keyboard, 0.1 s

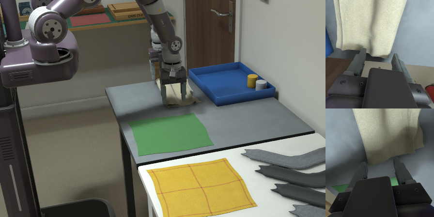R 9 731 1600, 0 100 0, 98 0 18, 65. L -37 731 1849, 1 100 0, -98 1 -18, 65. Base. Camera 766, -2 43 90, 100 5 0

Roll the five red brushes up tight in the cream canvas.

R> f2 L> f3
